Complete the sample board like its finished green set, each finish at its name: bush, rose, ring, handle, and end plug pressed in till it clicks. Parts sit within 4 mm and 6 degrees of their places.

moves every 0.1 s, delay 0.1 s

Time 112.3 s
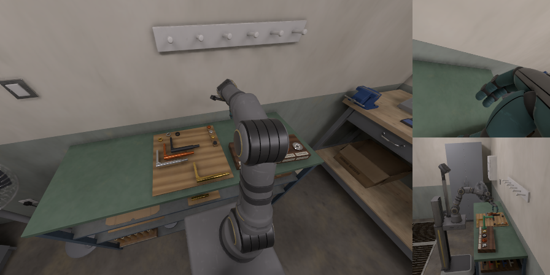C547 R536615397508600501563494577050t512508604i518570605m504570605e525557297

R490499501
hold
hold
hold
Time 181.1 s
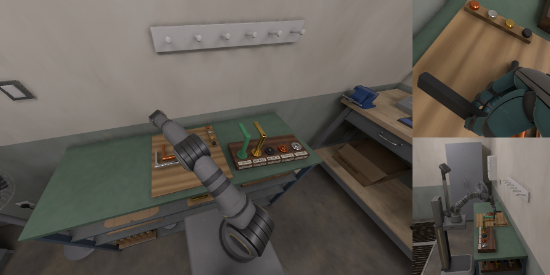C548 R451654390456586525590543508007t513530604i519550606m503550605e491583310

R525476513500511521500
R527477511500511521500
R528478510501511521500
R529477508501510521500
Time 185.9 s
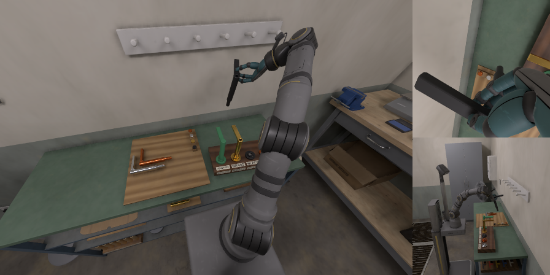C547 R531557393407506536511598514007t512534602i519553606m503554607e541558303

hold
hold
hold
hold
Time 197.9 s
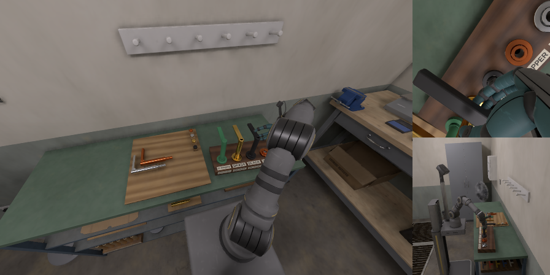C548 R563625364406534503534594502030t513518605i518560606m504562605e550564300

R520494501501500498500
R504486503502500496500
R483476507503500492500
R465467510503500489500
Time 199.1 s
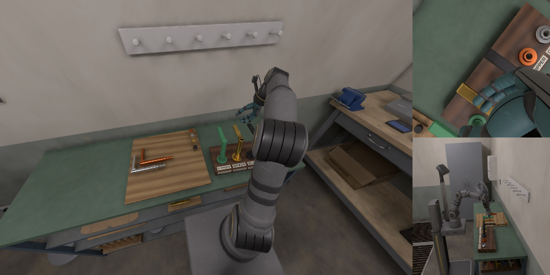C548 R537604372422562507563577511029t513518605i518560606m504561605e534554289

R435503514505499486500
R437506513505499487500
R445506511504499489500
R457505508503500491500
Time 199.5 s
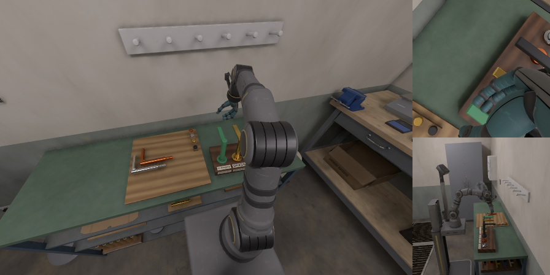C548 R515605377434574510575565515029t513518605i518560606m504561605e528554287

R471503505502500494500
R485502503
hold
hold
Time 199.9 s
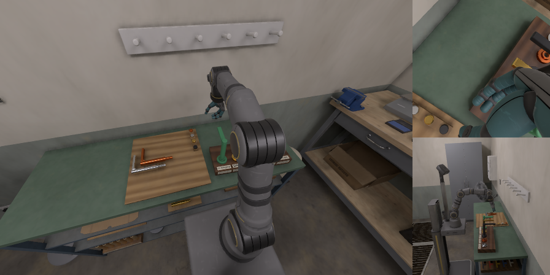C548 R504607379440579512580558517029t513518605i518560606m504561605e524554289

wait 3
R501500501
hold
hold
B500504500
R501500500 B500516500
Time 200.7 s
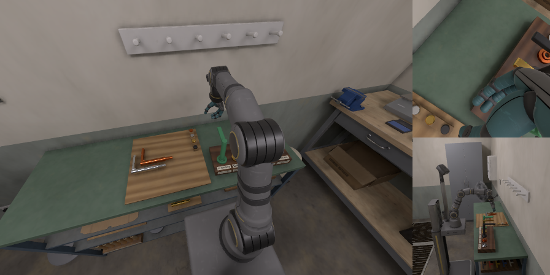C548 R503607379440579512580558517029t513518605i518560606m504561605e524555289

B500531500
R496500499 B500544501
B500552501
B500554501
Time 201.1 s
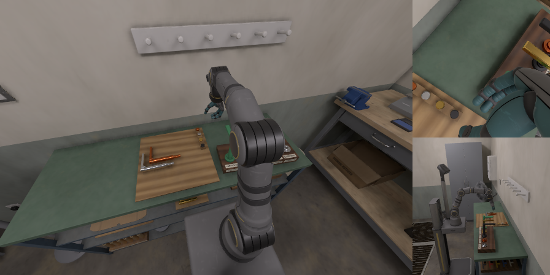C548 R501607381440579512580558517029t513518605i518560606m504561605e525555292

B500549501
B500539500
B500524500
hold
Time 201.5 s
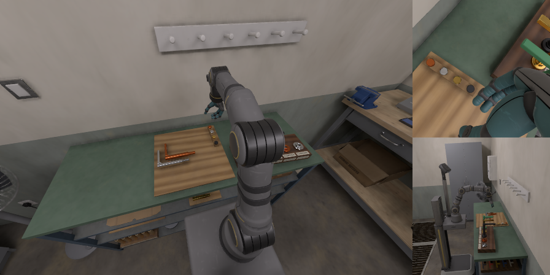C548 R502608383440579513580558516029t513518605i518560606m504561605e524555293

hold
hold
hold
hold
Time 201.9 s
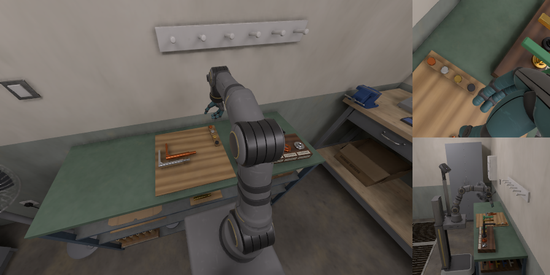C548 R503608384440579513580558516029t513518605i518560606m504561605e522555293

hold
hold
R490503500501500498500
R477507498502500495500
R460512497502500492500
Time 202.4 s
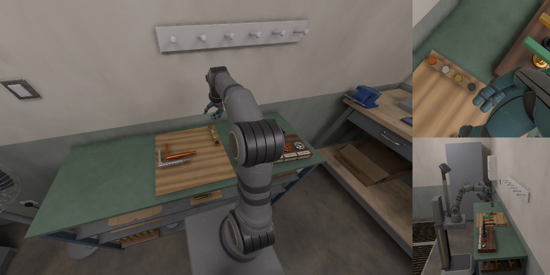C548 R502608384441580513581557517029t513518605i518560606m504561605e523555293

R449516496503500489500
R442521494504499487500
R440526492505499486500
R440530490505499486500
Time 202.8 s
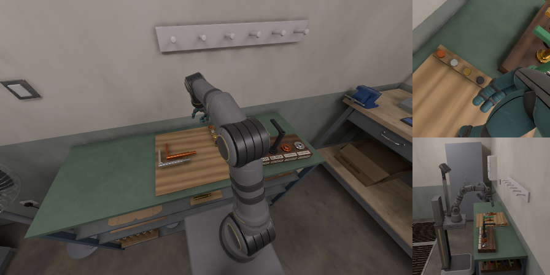C548 R486614382452586515587546519029t513518605i518560606m504561605e517557295

R442534489505500486500
R445538487505500486500
R448541485505499485500
R452544484505499486500
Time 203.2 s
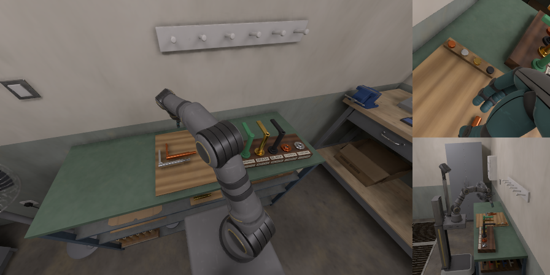C548 R467626379466592520593529521029t513518605i518560606m504561605e506562298

R454546483505499486500
R457548482505500486500
R458549482504500486500
R463549484504499488500
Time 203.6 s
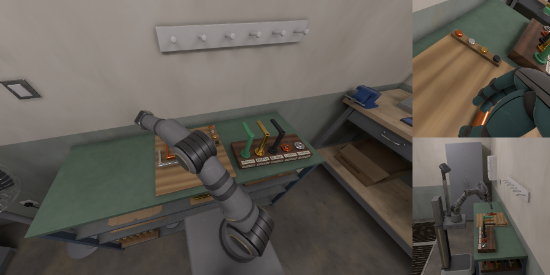C548 R452641373482595525597512523029t513518605i518560606m504561605e492572300

R469547487503499490500
R480540491503499494500
R489532495
R496519498501500499500
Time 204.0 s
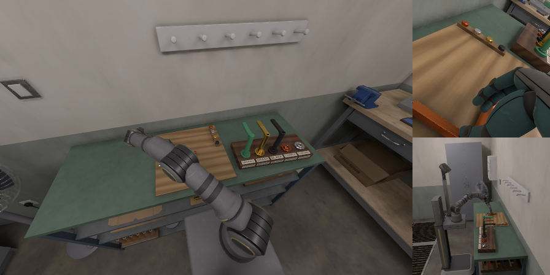C548 R442656369493596528597501524029t513518605i518560606m504561605e480587301

hold
hold
hold
hold
R501508500t499505500i500493500m500496501
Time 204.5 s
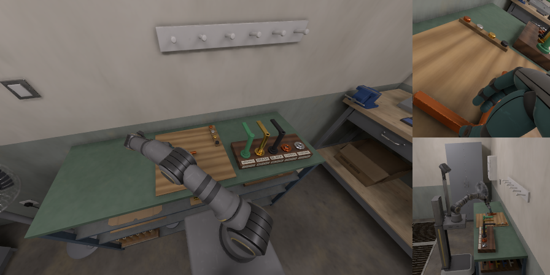C548 R442660369493596528597500523029t513518605i518560606m504561605e478591301

R500516500
R500521500i500492499m500496500
R501520501t500504500i500492499m500494500
R501516501t500504500i500493500m500494500
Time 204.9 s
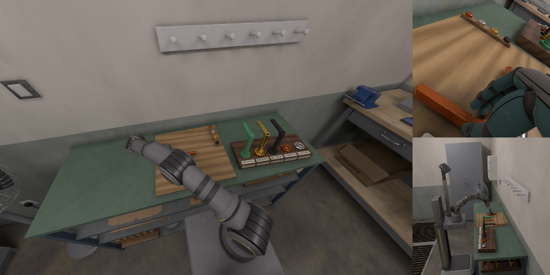C548 R441665369494596528597500523019t512523605i518552605m504557605e478593302

R501511501t500504500i500497500m500495500
R501507500t500505500i500501500m500494500
Rt500505500m500494500
Rt500500499m500497500
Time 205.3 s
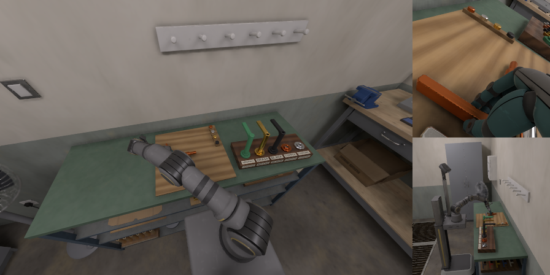C548 R442669369493596528597500523010t513527605i518551606m504550606e477595302

Rt501508497i499492498m500497498
Rt502517493i499486495m500495496
R500500500t502523491i499483494m500493496
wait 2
Ri499485493
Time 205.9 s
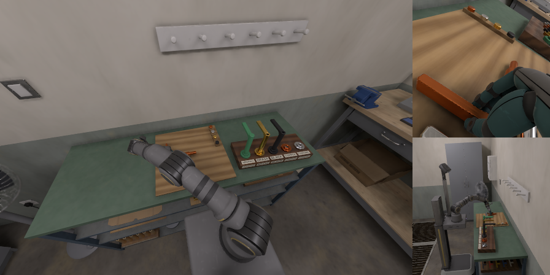C548 R442669369493596528597500523007t513529604i518548606m503549605e477595302

hold
Rt503521491i498489495
hold
hold
Rt503520492
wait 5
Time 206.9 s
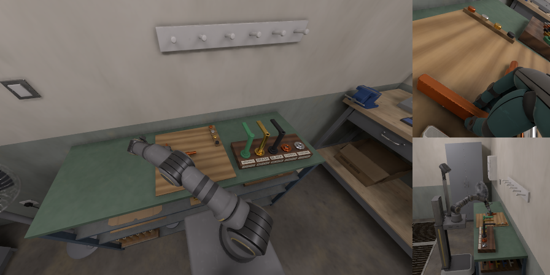C548 R441669369493596528597500524007t513529604i517549605m503550605e477595302

hold
R502496501499501503500
R503492501498501507500
R504485502497501511500
R506479504497502515500
R508474507497504518500
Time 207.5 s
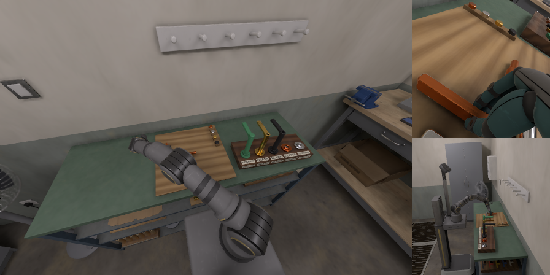C548 R442667369488596527597506523007t513529604i517549605m503550605e479592302

R511471510496506520500
R514469513496508521500
R516468515496509521500
R518469516497510522500
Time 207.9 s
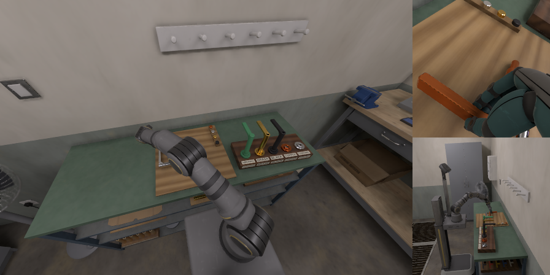C548 R444659372469592524595527517007t513529604i517549605m503550605e487580303

R520470516497511522500
R522472515498512522500
R524474514499512522500
R526475513500512521500
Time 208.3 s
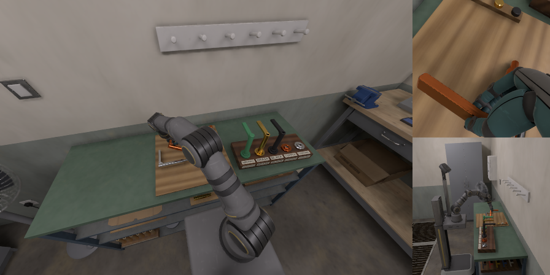C548 R449649377450582527586551504007t513530604i517549605m503550605e497571304

R527477512501511521500
R529477509501510521500
R530476507501509522500
R531472503502506523500
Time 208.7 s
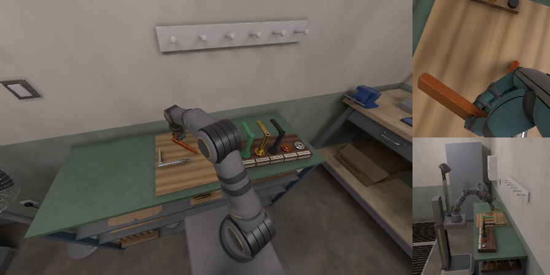C548 R457641381436568535571570494007t513530604i517550606m503550605e508564302

R532466499502503523500
R533456497503500524500
R534447496503499524500
R533440496503498523500
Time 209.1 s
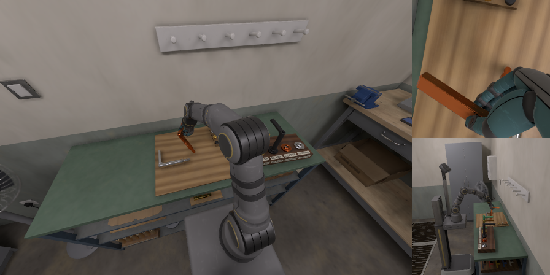C548 R467631382422548540550586493007t513532603i517552606m503552606e519557296

R531437496502497521500
R530435496502496520500t504515494
R527434497502495520500t505515494
R525435498502495519500
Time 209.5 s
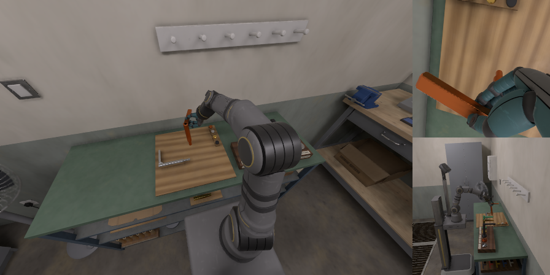C548 R477611380412526539527596497007t513534602i517554607m503554607e527553286

R523438498501495517500i500487496
R519443497501496514500t505515493
R515450496501497512500
R511457494500499509500
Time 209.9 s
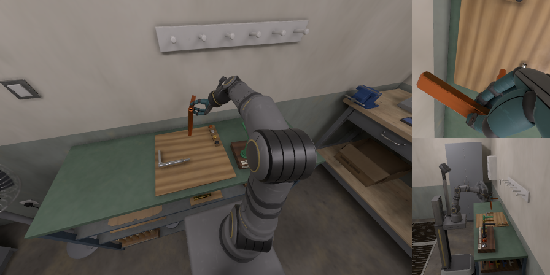C548 R484590379407508535508600499007t514534603i517554607m503554607e529551282

R508461491499502505500
R506461487498506502500
R506461484497508500500
R511464483497508499500
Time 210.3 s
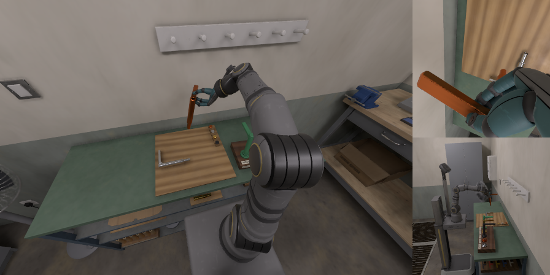C548 R487576377407501537501600499007t514534603i517554607m503554607e529551278

R518471485498507499500
R530479489499505499500
R541486492499504499500
R553490494499503498500
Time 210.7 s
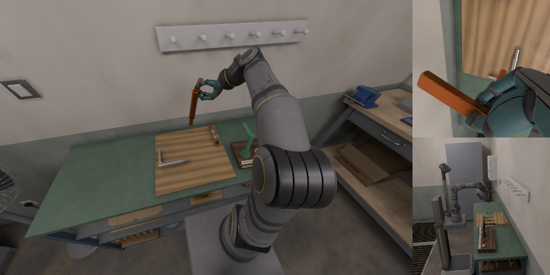C548 R492566372411504545502600497007t514534603i517554607m503554607e529550272

R560492494499502498500
R563493494500502497500
R562494494500502497500
R555495495500502498500
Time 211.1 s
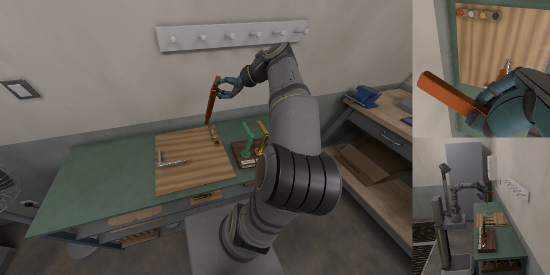C548 R511564370412506547505600496007t514534603i517554607m503554607e530550272

R546495496500502498500
R535496497
R526497497
R516498499499501500500
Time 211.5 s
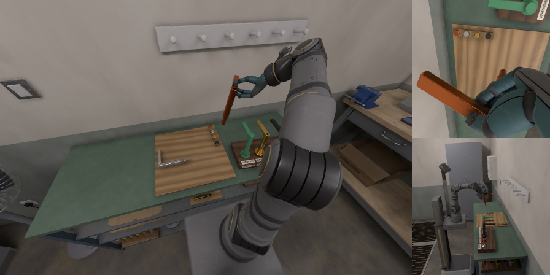C548 R527562368413508549508600496007t514534603i517554607m503554607e532550274

hold
R502498500
hold
hold
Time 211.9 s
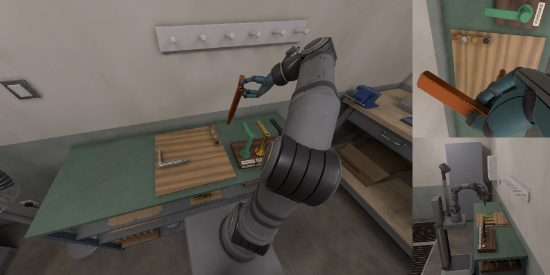C548 R531562368414509550508600496007t514534603i517554607m503554607e533550275

hold
hold
R499499500
hold
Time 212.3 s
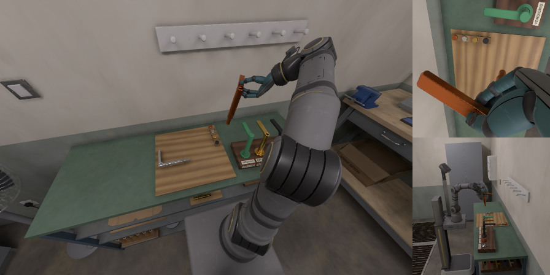C548 R531562368414509550508600495007t514534603i517554607m503554607e533550275

hold
hold
hold
B500497500
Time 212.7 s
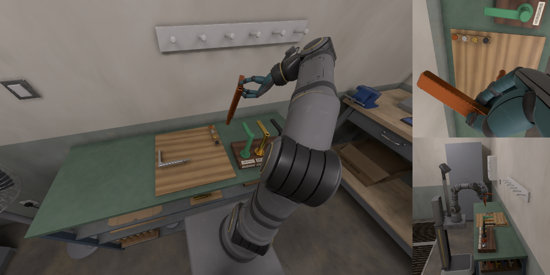C548 R531562367414509550508600495007t514534603i517554607m503554607e533550275

B500487500
B500473500
B500460500
B500450501
